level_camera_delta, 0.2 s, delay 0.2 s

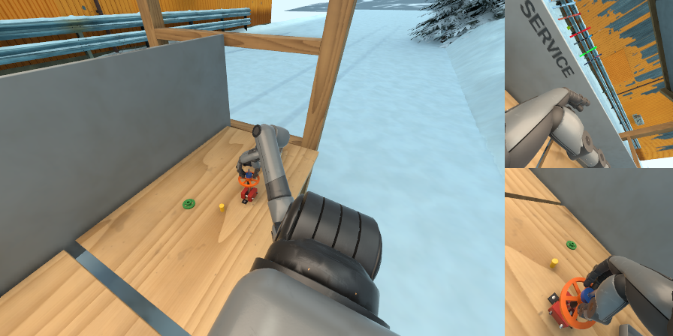R -15 564 616, 1 100 0, -97 1 25, 31, tips 16 23 124, 26 70 125, 6 71 125, -13 40 67. L -577 77 -137, 18 -10 98, 93 -30 -20, 96, tips 17 13 122, 29 -106 123, 6 -107 125, -18 -107 121. Base. Head -62 41. Camera 705, 0 65 76, 100 0 0

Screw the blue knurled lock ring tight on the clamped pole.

R501497501499396502499t500500500i500499500r500500500 L500500500t500500500 B500500500
